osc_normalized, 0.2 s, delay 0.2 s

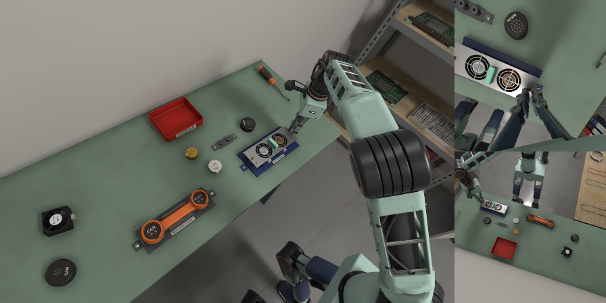R 485 -276 56, 1 0 -100, 54 -84 0, 8. Base. Camera 366 335 722, 27 -47 -84, -71 -68 15

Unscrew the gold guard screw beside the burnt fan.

[0.000, 0.011, 0.000, 0.004, 0.000, -0.698, 0.67, 0.000, 0.000, 0.000]
